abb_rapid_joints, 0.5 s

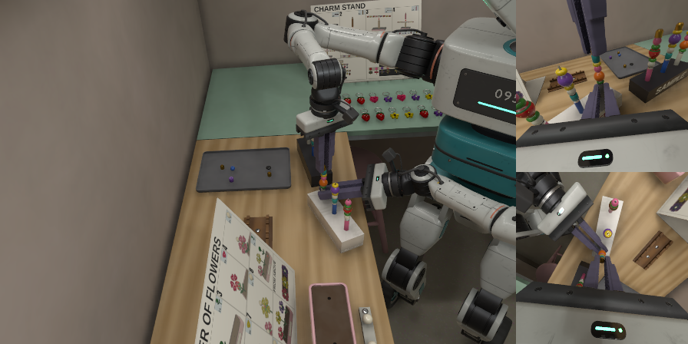R joints 118 76 -108 128 -79 94 165, 338 -318 161, 0 0 -100, 91 -40 0, 12. L joints 65 -7 -109 97 -9 -44 -95, 337 -316 65, 39 -85 -35, -91 -41 0, 11. Torso joints 333. Base. Camera 1020 138 864, -53 -54 -66, -66 75 -9
T_ROB_R: MoveAbsJ [118.3,76.3,-107.8,127.9,-78.9,93.6,164.7], vmax, fine, tool0;
T_ROB_R: g_MoveTo 12.0;
T_ROB_L: MoveAbsJ [64.7,-6.9,-108.8,96.6,-9.4,-43.8,-95.3], vmax, fine, tool0;
T_ROB_L: g_MoveTo 10.8;
Set_torso [333.4];
Set_base [0.0,0.0,0.0];

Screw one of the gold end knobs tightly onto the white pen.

T_ROB_R: g_MoveTo 11.0;
T_ROB_L: MoveAbsJ [64.9,-6.9,-108.8,96.7,-8.7,-43.9,-95.4], vmax, fine, tool0;
T_ROB_L: g_MoveTo 29.8;
Set_base [0.3,0.0,0.0];
